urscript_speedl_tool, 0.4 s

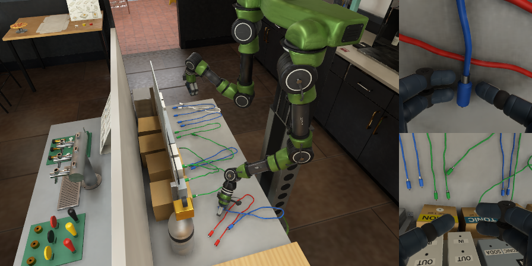R -66 879 1358, 4 98 -17, 44 -17 -88, 23, tips 0 -21 130, 12 20 130, -12 19 130. L 99 1228 764, -8 100 4, -44 0 -90, 22, tips 0 20 129, 12 -19 130, -12 -20 131. Base. Camera 1229, -1 66 75, 100 2 0

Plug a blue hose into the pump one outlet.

speedl(in_tool([0.000, 0.000, 0.000, 0.00, 0.00, 0.00]), a=5) # right
rq_move(209) # right
set_thumb([0.000, 0.000, 0.000]) # right
set_index([0.000, 0.000, 0.000]) # right
set_middle([0.000, 0.000, 0.000]) # right
speedl(in_tool([0.002, 0.000, 0.002, 0.00, 0.00, 0.00]), a=5) # left
rq_move(233) # left
set_thumb([0.000, -0.016, -0.001]) # left
set_index([0.000, 0.014, -0.001]) # left
set_middle([0.000, 0.016, 0.000]) # left
set_base([0.000, 0.000, 0.000])
